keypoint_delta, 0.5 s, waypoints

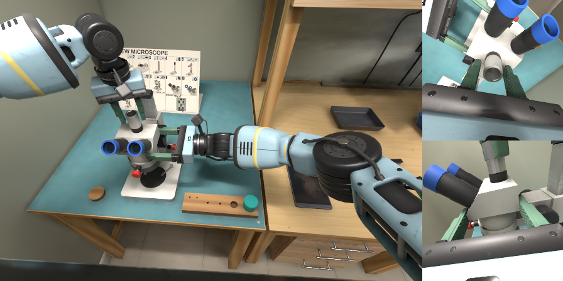R -169 433 393, -100 1 4, 4 -4 100, 86. L -215 348 413, 0 100 4, -95 2 -31, 42. Base. Head 3 47. Camera 649, 0 73 68, 100 0 0

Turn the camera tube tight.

R500500500501500505500500496 L501499500544502458452499541 B500500500
